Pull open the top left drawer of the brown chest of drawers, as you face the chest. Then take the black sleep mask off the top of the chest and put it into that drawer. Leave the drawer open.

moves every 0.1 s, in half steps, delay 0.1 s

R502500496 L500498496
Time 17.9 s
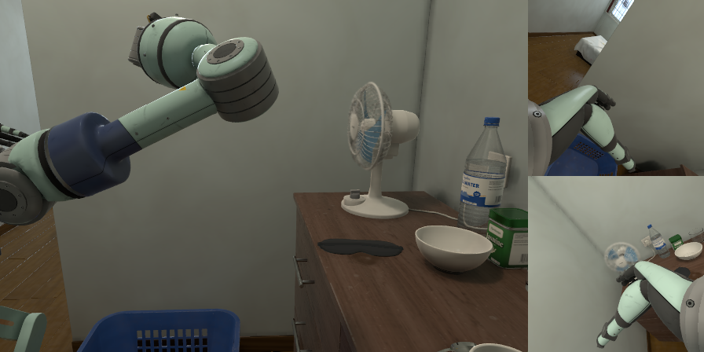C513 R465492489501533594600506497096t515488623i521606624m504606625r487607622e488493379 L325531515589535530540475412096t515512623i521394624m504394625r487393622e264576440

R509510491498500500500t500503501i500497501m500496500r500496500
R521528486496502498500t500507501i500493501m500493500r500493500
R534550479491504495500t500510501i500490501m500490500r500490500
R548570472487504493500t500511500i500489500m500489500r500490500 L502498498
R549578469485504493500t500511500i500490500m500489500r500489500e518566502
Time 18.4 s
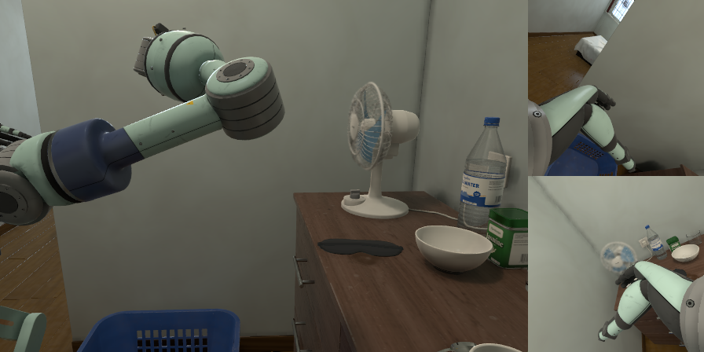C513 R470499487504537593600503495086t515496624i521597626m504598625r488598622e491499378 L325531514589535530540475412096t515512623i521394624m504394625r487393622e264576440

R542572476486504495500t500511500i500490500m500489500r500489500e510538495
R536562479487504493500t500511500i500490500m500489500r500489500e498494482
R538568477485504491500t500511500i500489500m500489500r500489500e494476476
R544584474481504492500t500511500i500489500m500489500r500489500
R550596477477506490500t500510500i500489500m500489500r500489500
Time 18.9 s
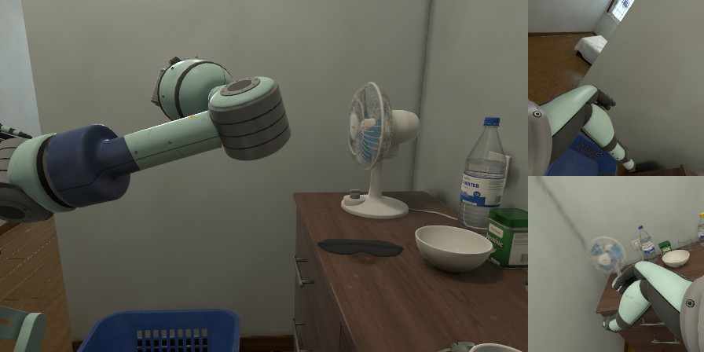C513 R480518482509548587600497492053t515513624i521580626m504581625r488581622e492505371 L325531514589535530540475412096t515512623i521394624m504394625r487393622e264576440

R551600481477506490500t500510500i500490500m500489500r500490500
R547600484475506488500t500508500i500495500m500495500r500495500
R545600484473506488500t500503500i500496500m500496500r500496500
R543600488471506489500t500499500i500499500m500499500
R542602494469508487500t501507498i500493499m500496499
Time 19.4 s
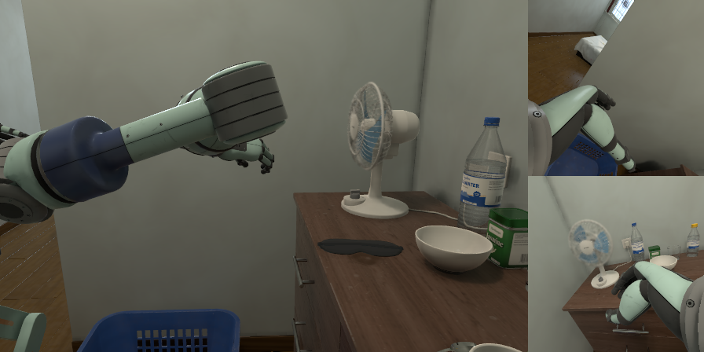C513 R492545478519565574598485489030t515524624i521569626m504569625r488570622e491500368 L325531514589535530540475412096t515512623i521394624m504394625r487393622e264576440

R536602499469508485500t500501500i500499500m500499500
R528598503467508485500t500505499i500497499m500498499
R523592510467508485500t499498501i500503500m500501500
R519588512467510485500
R513576513471508487500
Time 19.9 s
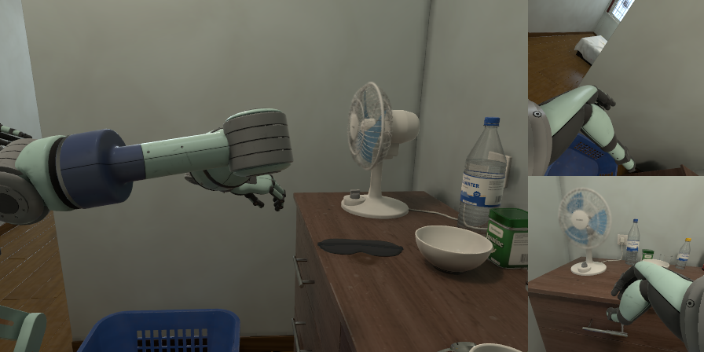C513 R501571479533580550594469488025t515527624i521567625m504567625r488569622e495515382 L325531515589535530540475412096t515512623i521394624m504394625r487393622e264576440

R509558509477506490500
R509542505483504493500e487592539
R509536505487502493500e487558539
R509534507489502493500e488538543
R511542509487504493500e487530551
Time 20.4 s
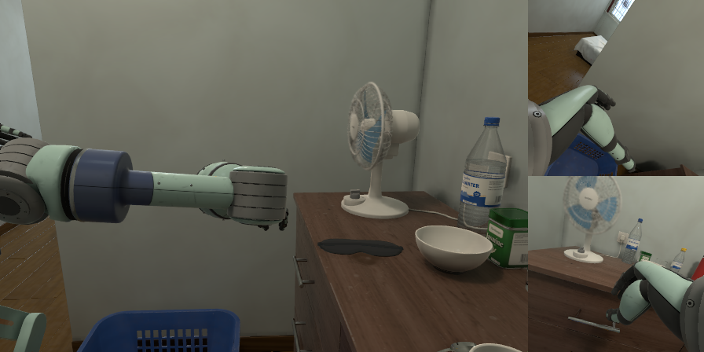C513 R504586481542585533591459490028t515525624i521568625m504568625r488569622e494538391 L325531514589535530540475412096t515512623i521394624m504394625r487393622e264576440

R515550511485504493500e485526556
R517556513483504491500e481526562
R521558510485504493500e481524558
R523556510487502493500e479526556
R521550508492502497500e482524544
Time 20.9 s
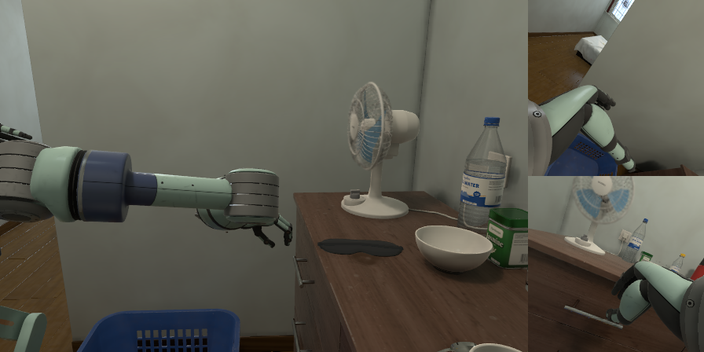C513 R509600484548586520588452493028t515525624i521568625m504568625r488569622e492542401 L325531515589535530540475412096t515512623i521394624m504394625r487393622e264576440

R519540506496502498500
R514524501
R506510497
hold
hold
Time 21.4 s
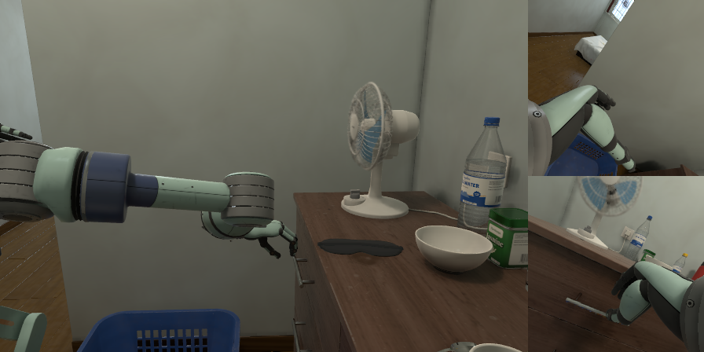C513 R512607485549585516587451494028t515525624i521568625m504568625r488569622e490544405 L325531515589535530540475412096t515512623i521394624m504394625r487393622e264576440

hold
hold
hold
R499498494
hold
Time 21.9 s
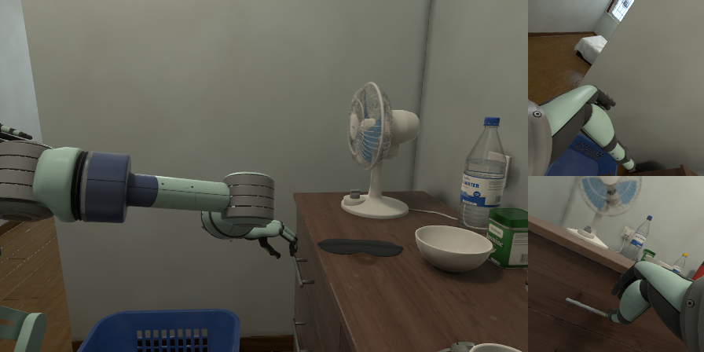C513 R512607485549585517587451494028t515525624i521568625m504568625r488569622e490544405 L325531515589535530540475412096t515512623i521394624m504394625r487393622e264576440

R500498496
hold
hold
R508512501
R518528502
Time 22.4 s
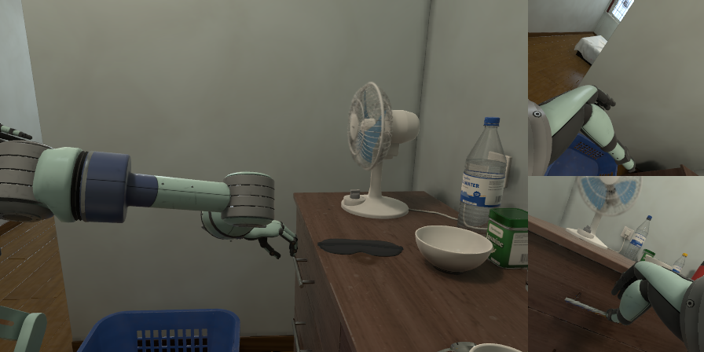C513 R512607485549585517587451494028t515525624i521568625m504568625r488569622e490544405 L325531515589535530540475412096t515512623i521394624m504394625r487393622e264576440

R526540504500498498500e485518531
R527542506e483518536
R525540508e481522536
R523540506e481524532
R520534504
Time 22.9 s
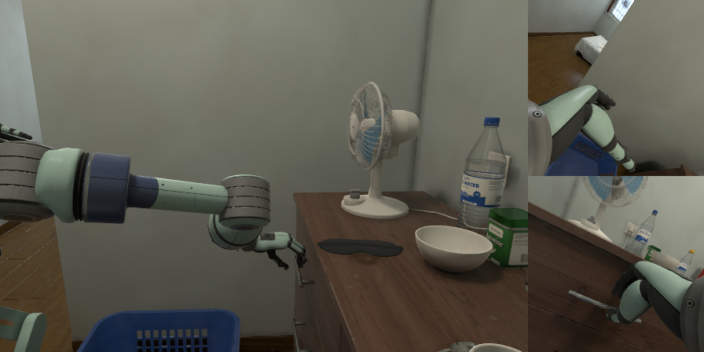C513 R519618487550585517587450495028t515525624i521568625m504568625r488569622e488547408 L325531515589535530540475412096t515512623i521394624m504394625r487393622e264576440

R516524503
R508512499
hold
hold
Rt500502500i500499500m500499500r500498500
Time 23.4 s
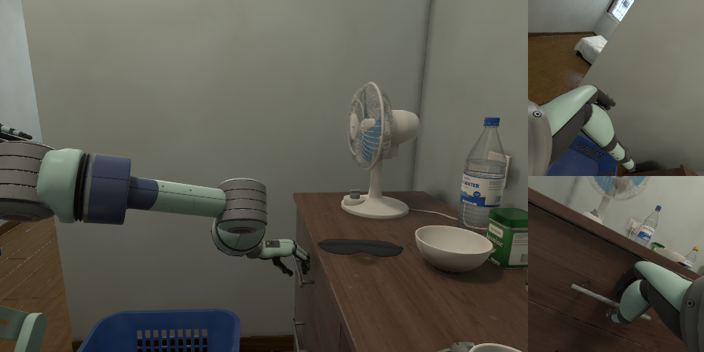C513 R521623488550585517587450495028t515525624i521568625m504568625r488569622e487549411 L325531515589535530540475412096t515512623i521394624m504394625r487393622e264576440

Rt500506500i500496500m500496500r500495500
Rr500495500
Rt500505500i500496500m500496500r500495500
Rt500504500i500496500m500496500r500495500
Rt500504500i500496500m500496500r500495500
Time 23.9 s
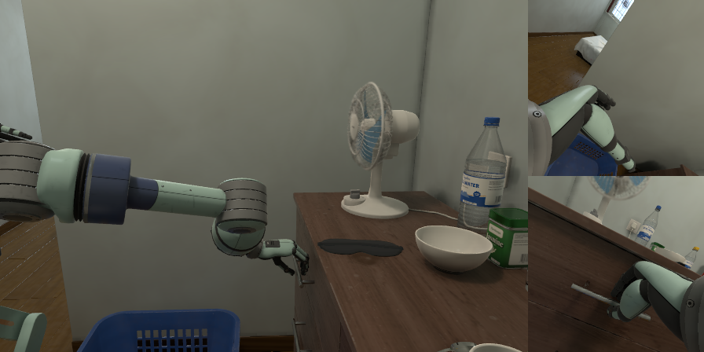C513 R521623488550585517587450495018t515531624i521564625m504564625r488563622e487549411 L325531515589535530540475412096t515512623i521394624m504394625r487393622e264576440

Rt500505500i500496500m500496500r500495500
Rt500505500i500496500m500496500r500499500
Rt500500499i500496500m500496500
Rt500500499i500496500m500498500
Ri500496500m500501500
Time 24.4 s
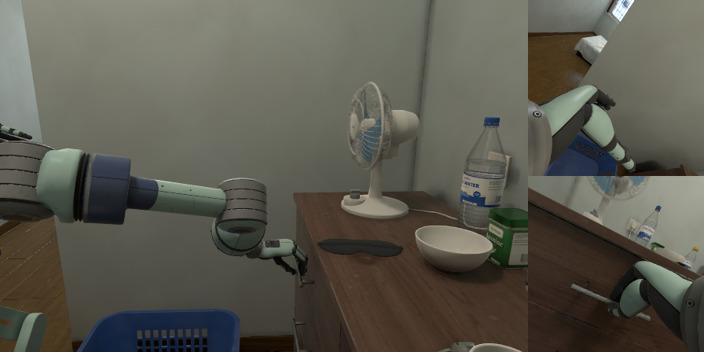C513 R521623488550585517587450495009t515534625i521558625m504559625r487560622e487549411 L325531515589535530540475412096t515512623i521394624m504394625r487393622e264576440

R500500498i500495500
Rt501511497i500495498m500496499r500497499
Rt503524491i499488495m500492497r500496498
Rt504532485i499483491m500489495r501495498
Rr501495498
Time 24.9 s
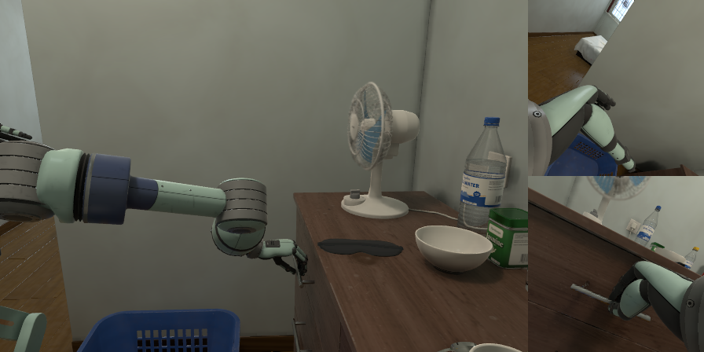C513 R521623488550585517587450495005t515536624i521556625m504558625r487559622e487549411 L325531514589535530540475412096t515512623i521394624m504394625r487393622e264576440

Rt504530486i498483492m501489495
Rt503523490i497488495
Rt503517493i498492497m501493498r500499500
R504508496t503517492i500491496r500499500
R495508494t503518492m500493497
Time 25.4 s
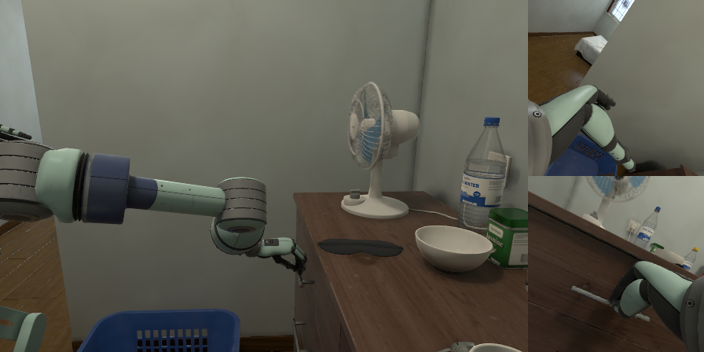C513 R521622488550585517587450495000t515543622i521551624m504556625r488557621e487549411 L325531514589535530540475412096t515512623i521394624m504394625r487393622e264576440

R482508496t503519491i499490495r500498499
R465508495t504517492
R447508495
R425508495r500495498
R411508496498500504500t504512494r500495498
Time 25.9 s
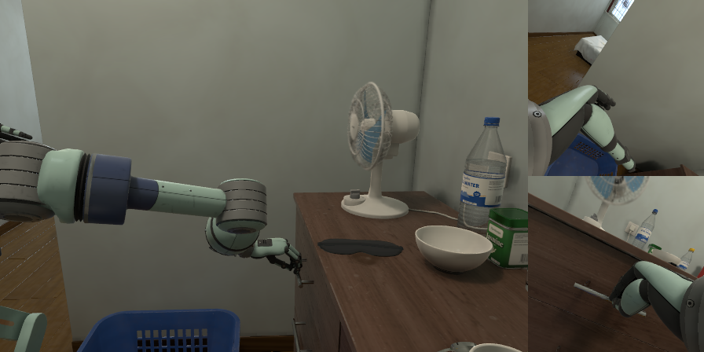C513 R514621488551584517586449494000t513548620i521553624m503567629r488558621e487549411 L325531514589535530540475412096t515512623i521394624m504394625r487393622e264576440

R524492500502502498500i499488495m501491496r500499500
Rt504514494i499487495
Rt504515493i499487495m501495498
Rt505516492i499486494m501494498r500499500
Rt505518491i498485493r500499500 L498500498
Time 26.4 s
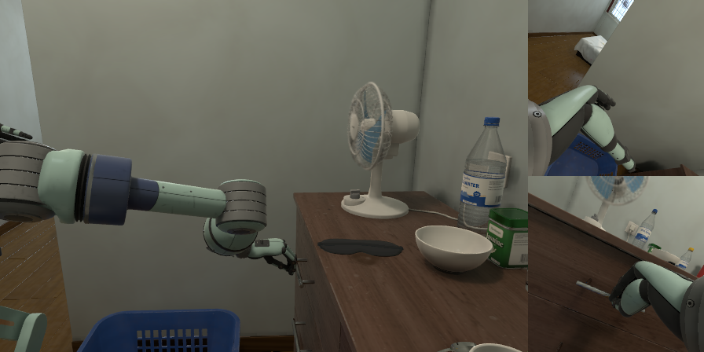C513 R514622488551584517586449494000t514548620i522552624m504553624r488556620e486550411 L326531514589535530540475412096t515512623i521394624m504394625r487393622e264576440

Rt504517491i498487494m500494497
Rt503507496i499494497m499500499r500503500
Rt502489501i502506500m499509500r500509501
Rt501478503i501516501m500515501r500512501
Rt501478504i501516502r500510501
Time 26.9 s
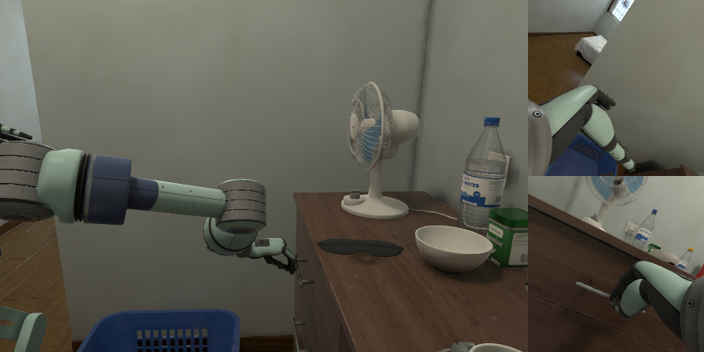C513 R514621488551584517586449494000t514544620i521555624m504557624r488560621e486550411 L325531514589535530540475412096t515512623i521394624m504394625r487393622e264576440

Ri501511501
Rt500495501
hold
R502496496i500499500
R514492495498500502500
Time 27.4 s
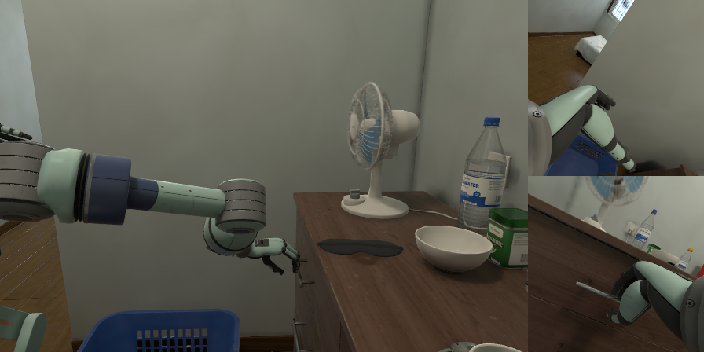C513 R514621488551584517586449494028t514525624i522569625m504568625r488568622e486550411 L325531514589535530540475412096t515512623i521394624m504394625r487393622e264576440

R526490496i499499500
R530500497t501501501i499499500e493500515
R526512500500500502500
R520518502
R514518501
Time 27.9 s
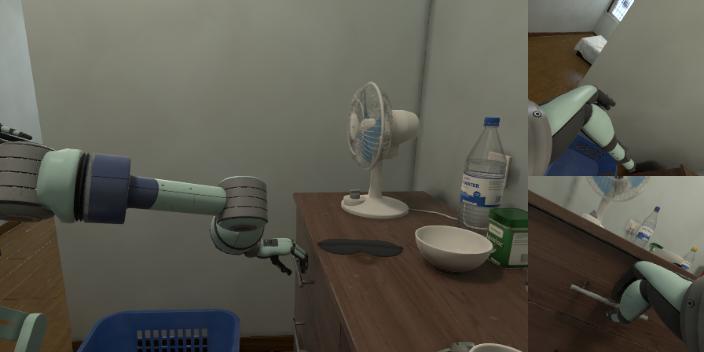C513 R521622488550585516587450494026t515526625i521567625m504568625r488568622e487548411 L325531514589535530540475412096t515512623i521394624m504394625r487393622e264576441

R506512499
hold
hold
Rt500503500i500498500m500498500r500498500
Rt500506500i500495500m500495500r500495500
Rt500506500i500495500m500495500
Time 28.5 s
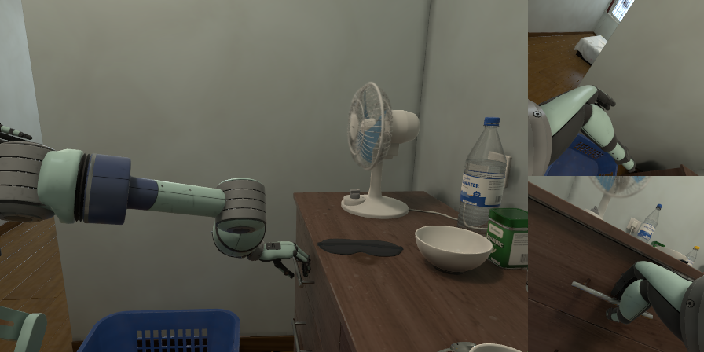C513 R522624488550585516587450494025t515527625i521567625m504568625r488568622e486549412 L325531515589535530540475412096t515512623i521394624m504394625r487393622e264576441

Rt500506500i500494500m500495500r500495500
Rt500506500i500494500m500495500r500495500
Rt500506500i500494500m500495500r500495500
Rt500506500i500494500m500495500r500495500
Rt500501500i500499500m500495500r500500499
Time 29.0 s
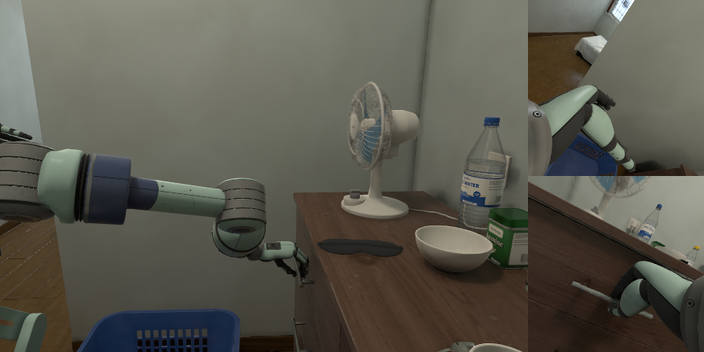C513 R522624488550585516587450494009t515535625i521559626m504560625r488561622e486549412 L325531515589535530540475412096t515512623i521394624m504394625r487393622e264576441

Rt501511496i500494497m500497498r500498499
Rt503527488i499485493m500494496r500495498
Rt506541478i498476489m501490494
Rt506542475i498475488m501488494r501494498
Rt506539476r501493498
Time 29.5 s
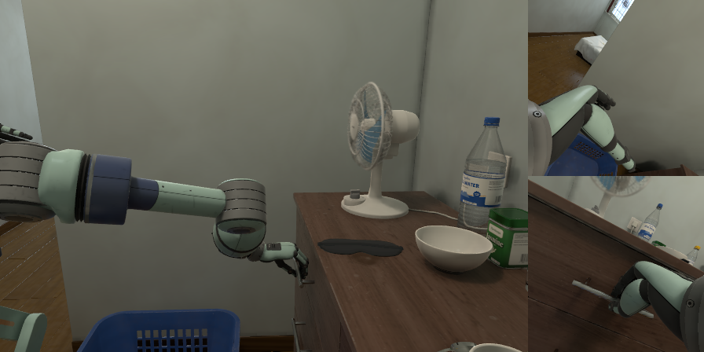C513 R522625488549585516587451495001t515540624i521556625m504557624r487559621e486550412 L326531515589535530540475412096t515512623i521394624m504394625r487393622e264576441

Rt506535478i497475487r501494498
Rt506534479m500493496
Rr500495498
hold
R496482496t506536477i498477488m501493496
R486482495
R472482497
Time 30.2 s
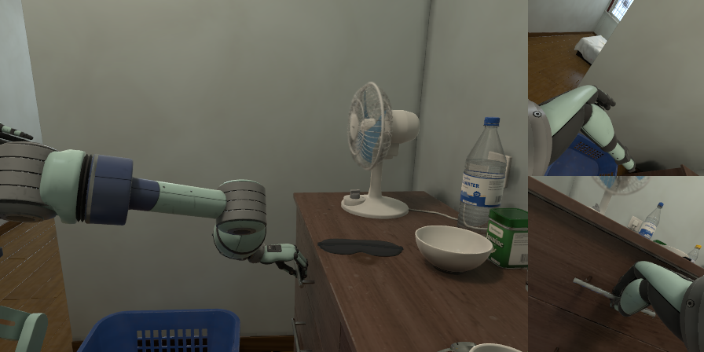C513 R522626488549585516587451495000t514544623i521555625m504552623r487555621e486550412 L326531515589536530540475412096t515512623i521394624m504394625r487393622e264576441

R453484496
R435484496500500498500
R413484496
R403484495500500496500
R403486495
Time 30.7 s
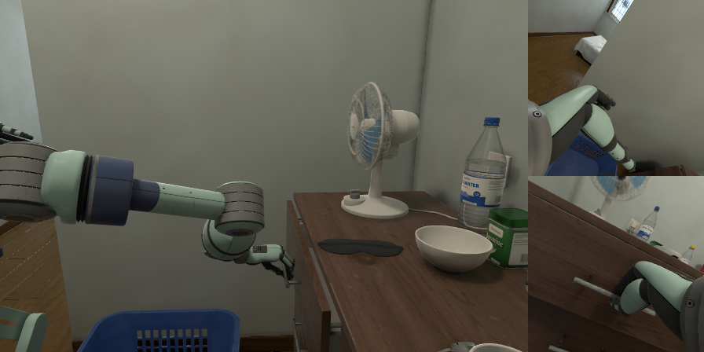C513 R510627488550585516586450495000t515545622i521555625m505553623r487555621e485551414 L326531515589536530540475412096t515512623i521394624m504394625r487393622e264576441

R403488495
R399488495
R395490495
R395490495
R397490495
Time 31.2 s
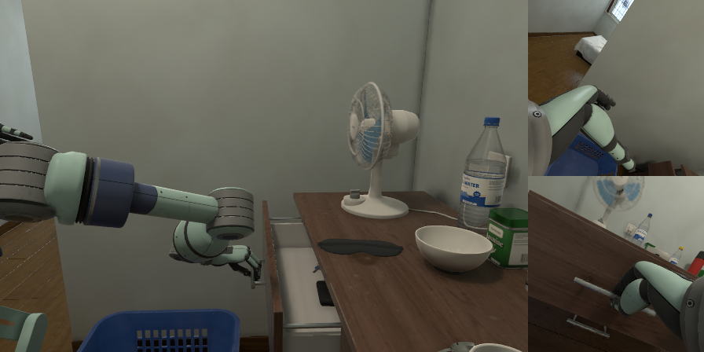C513 R487627487552584516586449494000t514545622i521555625m505553623r487555621e480556420 L326531515589535530540475412096t515512623i521394624m504394625r487393622e264576441

R399492495
R401492495
R405492494
R413492496500500500500
R425490495
